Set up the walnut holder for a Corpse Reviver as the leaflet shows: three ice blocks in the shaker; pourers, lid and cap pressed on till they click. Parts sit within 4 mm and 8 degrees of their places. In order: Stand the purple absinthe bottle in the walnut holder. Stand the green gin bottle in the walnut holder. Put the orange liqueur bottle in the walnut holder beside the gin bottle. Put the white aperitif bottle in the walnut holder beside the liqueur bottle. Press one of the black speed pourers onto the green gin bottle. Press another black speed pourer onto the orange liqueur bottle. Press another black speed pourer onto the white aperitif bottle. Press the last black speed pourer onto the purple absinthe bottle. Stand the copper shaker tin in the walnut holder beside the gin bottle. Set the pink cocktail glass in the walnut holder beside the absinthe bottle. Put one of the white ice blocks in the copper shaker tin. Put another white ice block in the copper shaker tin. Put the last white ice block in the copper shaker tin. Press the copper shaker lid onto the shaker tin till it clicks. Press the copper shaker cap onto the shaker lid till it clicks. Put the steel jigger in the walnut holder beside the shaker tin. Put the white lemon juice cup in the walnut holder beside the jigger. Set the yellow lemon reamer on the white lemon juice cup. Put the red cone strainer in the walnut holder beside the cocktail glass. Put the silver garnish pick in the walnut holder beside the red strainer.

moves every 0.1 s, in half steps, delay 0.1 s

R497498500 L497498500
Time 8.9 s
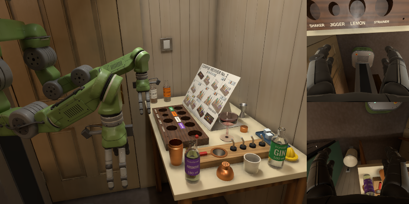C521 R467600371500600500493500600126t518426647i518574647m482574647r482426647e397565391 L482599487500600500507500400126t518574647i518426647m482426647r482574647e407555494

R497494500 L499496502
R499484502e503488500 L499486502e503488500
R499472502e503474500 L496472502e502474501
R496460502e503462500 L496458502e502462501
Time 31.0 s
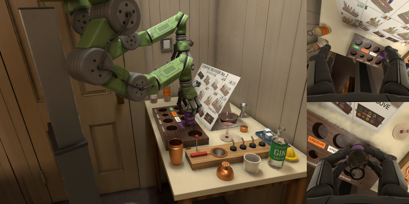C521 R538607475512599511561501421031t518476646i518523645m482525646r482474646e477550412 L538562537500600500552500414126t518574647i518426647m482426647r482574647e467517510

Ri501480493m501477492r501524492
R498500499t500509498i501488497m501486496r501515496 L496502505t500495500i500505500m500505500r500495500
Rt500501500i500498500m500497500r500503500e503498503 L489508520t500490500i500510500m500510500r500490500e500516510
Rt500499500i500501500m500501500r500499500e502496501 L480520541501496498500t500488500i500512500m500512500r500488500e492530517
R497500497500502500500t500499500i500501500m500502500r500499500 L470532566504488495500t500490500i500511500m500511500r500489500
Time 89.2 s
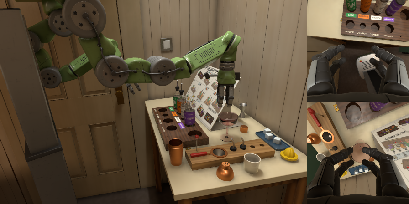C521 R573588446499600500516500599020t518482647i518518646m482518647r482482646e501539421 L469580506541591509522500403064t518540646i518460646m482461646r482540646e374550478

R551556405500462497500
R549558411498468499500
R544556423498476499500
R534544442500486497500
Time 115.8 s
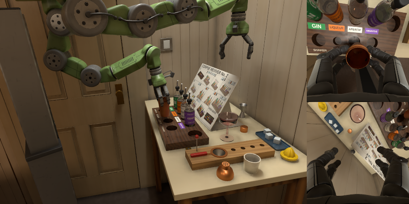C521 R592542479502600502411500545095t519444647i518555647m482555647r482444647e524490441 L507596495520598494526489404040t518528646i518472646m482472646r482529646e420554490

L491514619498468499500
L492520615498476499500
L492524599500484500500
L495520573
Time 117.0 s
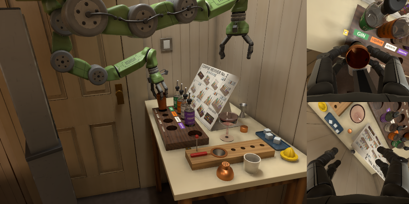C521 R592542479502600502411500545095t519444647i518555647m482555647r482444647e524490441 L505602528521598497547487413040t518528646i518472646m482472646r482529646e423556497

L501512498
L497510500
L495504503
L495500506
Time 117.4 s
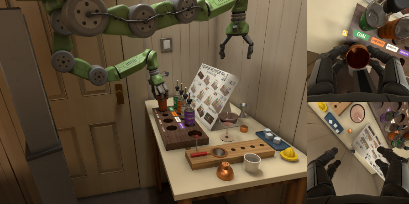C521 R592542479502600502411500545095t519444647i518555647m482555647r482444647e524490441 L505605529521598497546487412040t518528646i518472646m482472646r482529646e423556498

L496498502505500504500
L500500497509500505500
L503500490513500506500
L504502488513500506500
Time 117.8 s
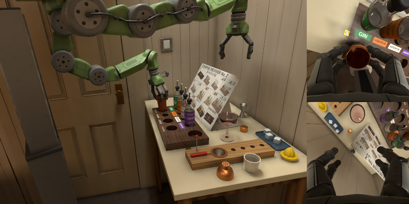C521 R592542479502600502411500545095t519444647i518555647m482555647r482444647e524490441 L505606529519598500547491412040t518528646i518472646m482472646r482529646e423556497

L503504490509500505500
L501508493505500504500
L499514494
L498518499
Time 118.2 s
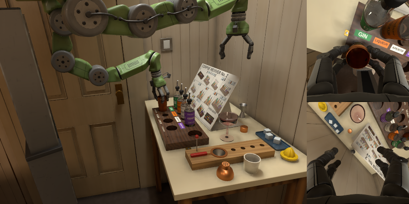C521 R592542479502600502411500545095t519444647i518555647m482555647r482444647e524490441 L506607527515599507547499412040t518528646i518472646m482472646r482529646e425556496

L496520499
L497516500
L498510499
L498506499
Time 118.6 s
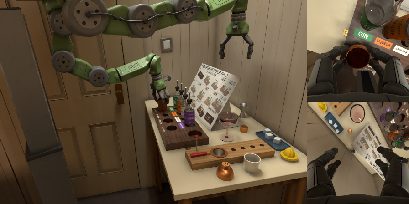C521 R592542479502600502411500545095t519444647i518555647m482555647r482444647e524490441 L506611527515599507547499412040t518528646i518472646m482472646r482529646e424557496

hold
hold
R489516488 Lt500491498i500513497m500514497r500486497
R484538479 Lt500497499i500505499m500505499r500495499
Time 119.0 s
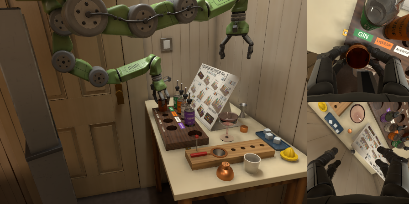C521 R592542479502600502411500545095t519444647i518555647m482555647r482444647e523493441 L506612527515599507547499412040t518528646i518472646m482472646r482529646e424558496

R478564464503502500500 L497500500500502500500t500501500i500499500m500499500r500501500
R474578453504504498500 Lt500501500i500499500m500499500r500501500
R467596445505506497500e484560479 L497500497502502501500t500502500i500498500m500498500r500501500e506526502
R465604441507506498500 Lt500502500i500498500m500498500r500502500
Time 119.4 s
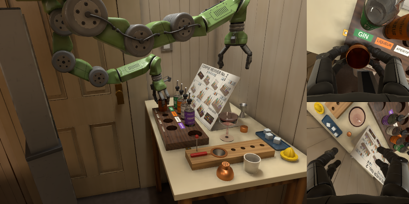C521 R589554473502600504412500547095t519444647i518555647m482555647r482444647e519508436 L506612527515599507546499411044t518530646i518470646m482470646r482531646e424558496

R463612437508506496500 L500484500t500506500i500494500m500494500r500506500
R464608440508506496500 L502462501498498499500t500509500i500490500m500491500r500509500
R465608441505506497500 L500436500
R467600445505504497500 L500416500501498498500t500505501
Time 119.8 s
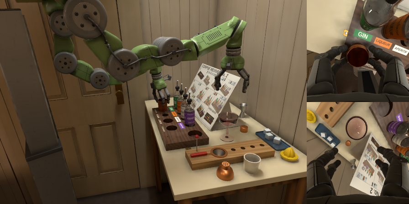C521 R581580459505599510414500551095t519444647i518555647m482555647r482444647e505531423 L506607527515599507546499411058t518537646i518463646m482464646r482537646e426559496

R473580457504504498500 L498400499
R481554469 L498392499502500501500i500499501r500501501
R490528484 L500408500m500499501
L499434502500500503500
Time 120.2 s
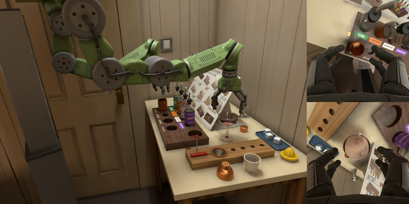C521 R577595451507599512415499553095t519444647i518555647m482555647r482444647e499540418 L507586527516598508547500412065t518540647i518459646m482460646r482540646e429550497

Re505546504 L497466500
Re505542504 L497486500
Re505544504
hold
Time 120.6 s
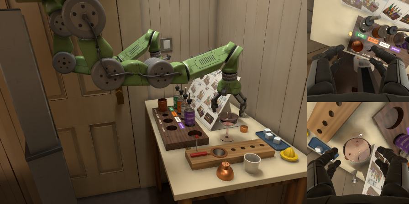C521 R577596450507599512415499553095t519444647i518555647m482555647r482444647e499540418 L507580527515599508547500412065t518540647i518459647m482460647r482540647e430548498

hold
hold
R497498500e505546504
R496498502
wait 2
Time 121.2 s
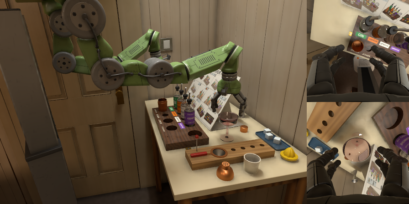C521 R577596451507599512415499553095t519444647i518555647m482555647r482444647e499540418 L507580527515599508547500412065t518540647i518459647m482460647r482540647e430548498

L496498499
hold
R500500500
R502500501
R503506503500498497500
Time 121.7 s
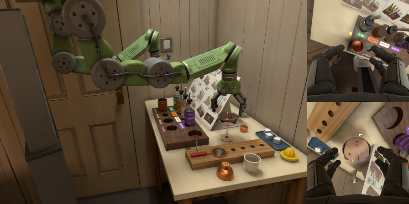C521 R577596451507599512415499553095t519444647i518555647m482555647r482444647e500540418 L506580527515599508547500412065t518540647i518459647m482460647r482540647e430548498

R500516503
R499528502
R500534500
R498534499t500506500i500496500m500496500r500504500
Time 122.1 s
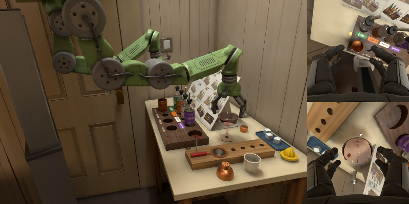C521 R578600451508599512415500552095t519444647i518555647m482555647r482444647e500542419 L506580527515599508547500412065t518540647i518459647m482460647r482540647e430548498

R498526499t500507500i500491500m500490500r500510500
R497516500t500511500i500489500m500488500r500512500
Rt500509500i500490500m500490500r500510500
Ri500495500m500495500r500505500
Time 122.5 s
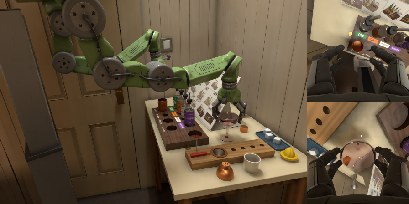C521 R578606451508599512415500552078t519453647i518547647m482546647r482454647e499544419 L506580527515599508547500412065t518540647i518459647m482460647r482540647e430548497

Rt500494500i500499500m500498500r500502500
Rt500497500i500494500m500492500r500507500
Rt500502500i500489499m500487499r500512499
R496490499t500506500i500486499m500485499r500515499
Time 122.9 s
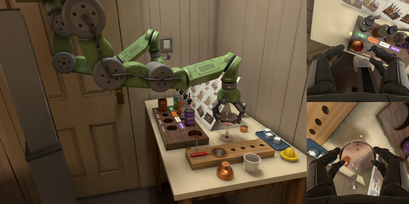C521 R578606451508599512415500552075t519452647i518543647m482543647r482456647e499544419 L506580527515599508547500412065t518540647i518459647m482460647r482540647e430548498

R493474499i500488499m500487499
R480454499500494500500
R450440498500480497500
R419436499497466495500m500489499
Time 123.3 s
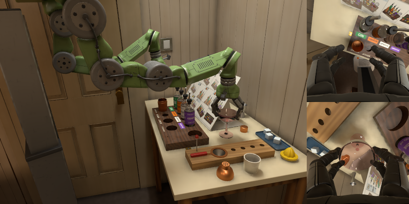C521 R573598451508599512412501547073t519453647i518542647m482541647r482456647e495543417 L507580527514599508547500412065t518540647i518459647m482460647r482540647e430548497

R393446499496454492500
R380464499496450492500
R379492500498452493500
R393510501498460496500
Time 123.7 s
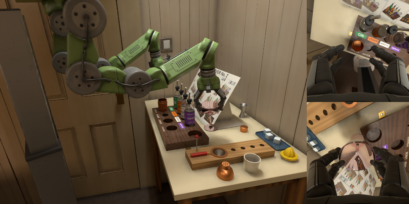C521 R553590451511599513402508519073t519453647i518542647m482541647r482456647e480546414 L506580527515599508547500412065t518540647i518459647m482460647r482540647e430548498

R422520501498474499500
R453518501
R479510501499496502500 L500500500
hold
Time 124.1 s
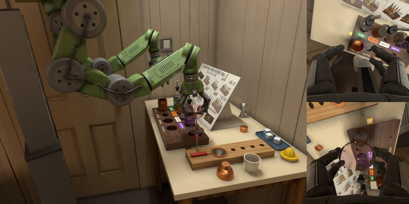C521 R539593451511598514401510504073t519453647i518542647m482541647r482456647e465551409 L506580527515599508547500412065t518540647i518459647m482460647r482540647e430548498

hold
hold
R493506499502500501500
R492512501
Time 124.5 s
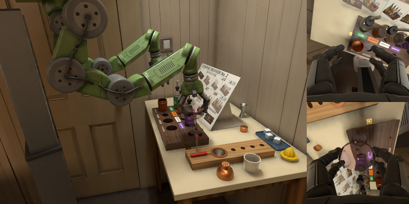C521 R538594451510599514401510503073t519453647i518542647m482541647r482456647e465551409 L506580527515599508547500412065t518540647i518459647m482460647r482540647e430548498

R494512501
R497510500
R493506499
R490500500
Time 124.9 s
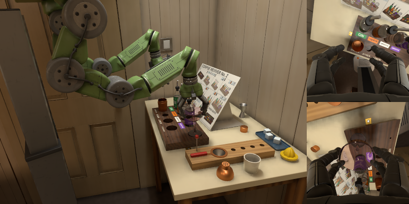C521 R537597451510599514400509503073t519453647i518542647m482541647r482456647e464552409 L506580527515599508547500412065t518540647i518459647m482460647r482540647e430548498

R494498501500500503500
R500500500499500507500
R508502499500500510500i500490499
R511504499500500513500
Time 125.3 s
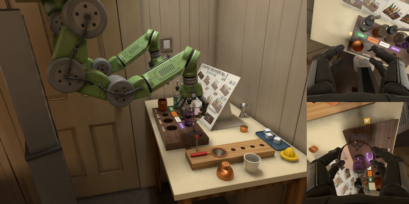C521 R537597451507599514400506503072t519453647i518541647m482541647r482455647e465552409 L506580527515599508547500412065t518540647i518459647m482460647r482540647e430548498

R510506498500500510500
R505508497501500506500
R500512500
R497516500
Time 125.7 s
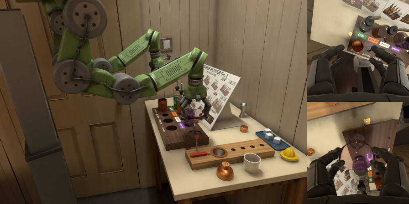C521 R539600451500599514400500503072t519453647i518541647m482541647r482456647e470551411 L506580527515599508547500412065t518540647i518459647m482460647r482540647e430548498

R497518500
R498516499
R498512499
R498506499
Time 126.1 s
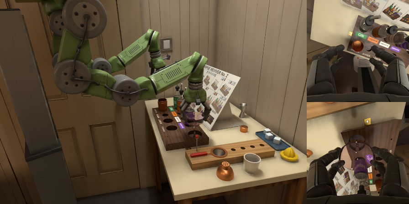C521 R539603451500599514400500503072t519453647i518541647m482541647r482455647e470552411 L506580527515599508547500412065t518540647i518459647m482460647r482540647e430548498

hold
hold
R497498500500502500500t500503500i500492499m500492499r500511499 L487486516502500494500
Rt500501500i500497500m500497500r500504500 L475472534506500487500
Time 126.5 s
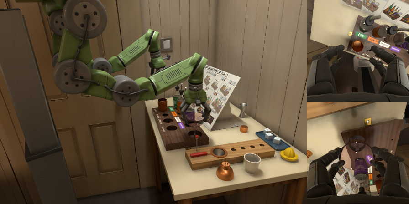C521 R539604451500599514400500503072t519453647i518541647m482541647r482455647e470552410 L506579527515599508547500412065t518540647i518459647m482460647r482540647e430548498

R497498500500502500500t500499500i500501500m500501500r500499500 L460458555512500476500
Rt500498500i500501500m500501500r500499500 L452450569517500470500
R496498499500502500500t500498500i500502500m500502500r500498500 L455454562514500473500
R497494500t500497500i500502500m500502500r500498500 L469468545509500482500
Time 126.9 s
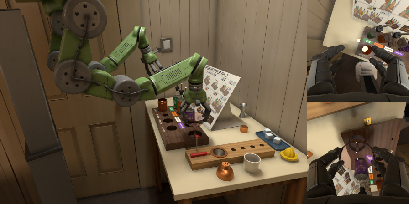C521 R539604451500599514400500505076t519451647i518543647m482543647r482453647e470552410 L498569541535592517547499411065t518540647i518459647m482460647r482540647e419552498

R498478499500498500500t500495500i500508500m500507500r500494500 L484484523
R501460496500496500500t500492500i500512500m500512500r500491500
R507450485t500495500r500493500
R515450471t500507500i500496500m500496500r500504500
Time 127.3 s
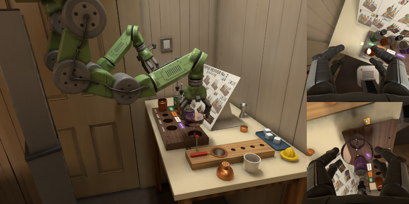C521 R540597450500599514400500503093t519444647i518553647m482553647r482446647e470549411 L496567545538591519546500411065t518540647i518459647m482460647r482540647e418552498

R528458446t500515500i500489500m500489500r500511500
R539468426t500516500r500512500
R538480431i500489500m500489500r500512500
R527488447t500503500i500488500m500488500r500512500
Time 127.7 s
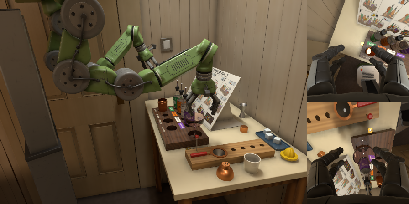C521 R547590437500599514400499503067t519460647i518543647m482542647r482457647e475546408 L496567544537591519546500411065t518540647i518459647m482460647r482540647e418552498

R514494473t500501500i500488500m500488500r500512500
R502496491t500504500i500490500m500494500r500510500
Rt500510500m500495500r500505500
R497498500t500502499i500497499m500497499
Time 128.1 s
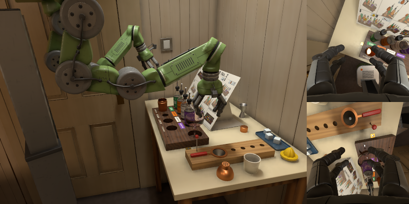C521 R549589434500599514400499503053t519463647i518531647m482533647r482468647e476545408 L496567544537591519547500411065t518540647i518459647m482460647r482540647e418552498

Rt500505499i500491498m500489498r500508498 L497498500
Rt500504500i500499500m500498500r500502500
Rt500505499i500496499m500497499r500504499 B505500500
Rt500501500i500503501m500503501r500498501 B516499500
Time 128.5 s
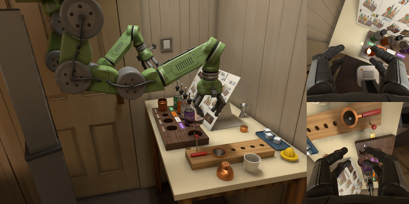C521 R549589434500599514400500503041t519469647i518526646m482526646r482473646e476545408 L496567544537591519547500411065t518540647i518459647m482460647r482540647e418552498

Rt500501500 B528498500
B537497500
Ri500502500 B545496499
B550496499
